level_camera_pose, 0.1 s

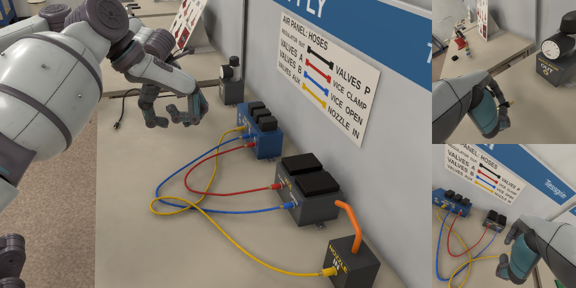R -87 392 638, 0 100 0, 100 0 7, 14, tips 24 34 133, 26 82 135, 8 54 93. L -140 624 1242, 18 97 -14, 13 -16 -98, 0, tips 24 -43 133, 28 -70 135, 9 -55 79. Base. Camera 678, 0 56 83, 100 1 0
R478598410500600500600500507014t500500500i500500500m500500500 L465656560518597486513484402000t500500500i500500500m500500500 B500500500

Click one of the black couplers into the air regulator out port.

R478598409500600500600500507014 L467658564520597489528484405000t503486494i502515491
